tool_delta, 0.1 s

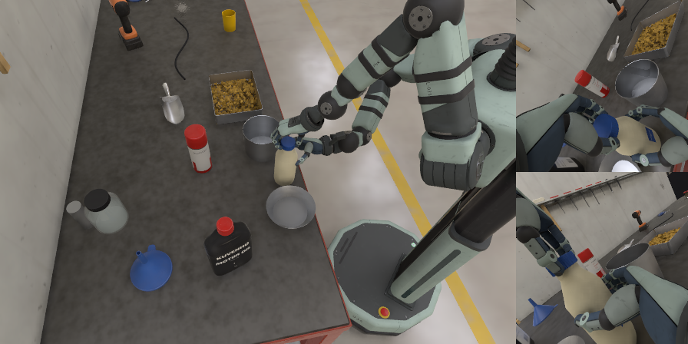R 89 812 647, -70 10 -71, -71 -1 70, 59, tips 18 2 105, 19 74 106, 3 74 105, -11 73 102. L 82 734 640, -1 100 1, 98 1 -21, 36, tips 10 -15 104, 18 -62 105, 3 -64 105, -10 -58 102. Camera 910, -1 81 59, 100 1 0

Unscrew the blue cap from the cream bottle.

R499500501500500500485t498519499i499488499m501493499r500498500 L501498501500500457485t504482497i498510498m501508498r500502500
